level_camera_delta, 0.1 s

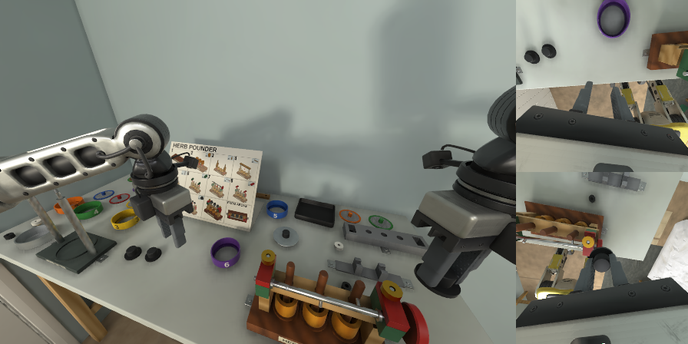R 250 226 150, 0 100 -1, 99 0 10, 27. L -176 276 264, 0 100 0, 82 0 -57, 34. Base. Camera 477, 0 44 90, 100 0 0

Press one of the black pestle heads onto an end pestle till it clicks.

R500500500500500500473 L500500500 B500500558
